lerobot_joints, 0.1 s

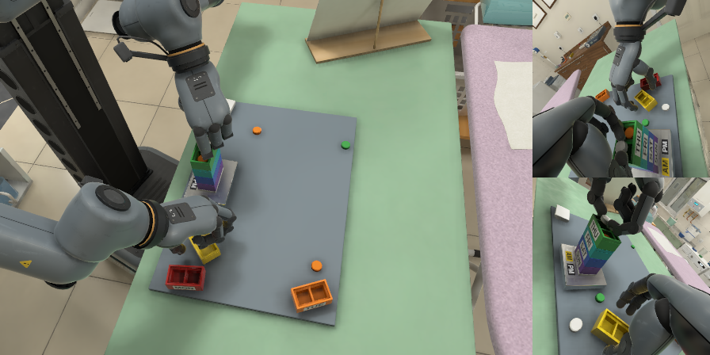R joints 75 75 -114 93 -25 23 95, 537 -216 52, 2 0 -100, 45 89 0, 55, tips 17 13 124, 27 85 125, 6 85 124, -13 40 66. L joints 36 20 -58 114 18 -84 42, 473 -86 120, -1 4 -100, -83 55 3, 5, tips 17 -30 107, 25 -59 109, 6 -45 67, -13 -42 60. Torso joints 727. Base. Camera 800 -404 674, -30 46 -83, 86 52 -2
{"right_j1.pos": 75.2, "right_j2.pos": 74.8, "right_j3.pos": -113.6, "right_j4.pos": 93.2, "right_j5.pos": -24.9, "right_j6.pos": 22.7, "right_j7.pos": 94.6, "right_grip.pos": 58, "right_thumb_x.pos": 16.9, "right_thumb_y.pos": 13.1, "right_thumb_z.pos": 123.6, "right_index_x.pos": 27.0, "right_index_y.pos": 85.0, "right_index_z.pos": 124.8, "right_middle_x.pos": 5.6, "right_middle_y.pos": 84.9, "right_middle_z.pos": 124.1, "right_ring_x.pos": -13.1, "right_ring_y.pos": 40.4, "right_ring_z.pos": 66.1, "left_j1.pos": 35.6, "left_j2.pos": 20.2, "left_j3.pos": -58.2, "left_j4.pos": 114.3, "left_j5.pos": 17.8, "left_j6.pos": -84.2, "left_j7.pos": 42.5, "left_grip.pos": 5, "left_thumb_x.pos": 17.2, "left_thumb_y.pos": -30.4, "left_thumb_z.pos": 107.0, "left_index_x.pos": 25.1, "left_index_y.pos": -59.5, "left_index_z.pos": 108.6, "left_middle_x.pos": 5.6, "left_middle_y.pos": -44.7, "left_middle_z.pos": 67.2, "left_ring_x.pos": -13.4, "left_ring_y.pos": -42.1, "left_ring_z.pos": 59.6, "t1.pos": 727.4, "forward.pos": 0.0, "left.pos": 0.0, "turn_left.pos": 0.0}

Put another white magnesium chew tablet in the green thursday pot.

{"right_j1.pos": 73.2, "right_j2.pos": 73.9, "right_j3.pos": -112.7, "right_j4.pos": 92.2, "right_j5.pos": -24.2, "right_j6.pos": 22.1, "right_j7.pos": 93.1, "right_grip.pos": 54, "right_thumb_x.pos": 17.0, "right_thumb_y.pos": 15.1, "right_thumb_z.pos": 123.6, "right_index_x.pos": 26.9, "right_index_y.pos": 82.7, "right_index_z.pos": 124.9, "right_middle_x.pos": 5.6, "right_middle_y.pos": 80.9, "right_middle_z.pos": 124.1, "right_ring_x.pos": -13.1, "right_ring_y.pos": 40.4, "right_ring_z.pos": 65.1, "left_j1.pos": 35.6, "left_j2.pos": 20.2, "left_j3.pos": -58.3, "left_j4.pos": 114.3, "left_j5.pos": 17.7, "left_j6.pos": -84.1, "left_j7.pos": 42.5, "left_grip.pos": 0, "left_thumb_x.pos": 17.7, "left_thumb_y.pos": -32.7, "left_thumb_z.pos": 106.3, "left_index_x.pos": 25.1, "left_index_y.pos": -56.7, "left_index_z.pos": 107.4, "left_middle_x.pos": 5.6, "left_middle_y.pos": -44.7, "left_middle_z.pos": 67.1, "left_ring_x.pos": -13.2, "left_ring_y.pos": -41.7, "left_ring_z.pos": 59.9, "t1.pos": 727.4, "forward.pos": 0.0, "left.pos": 0.0, "turn_left.pos": 0.0}
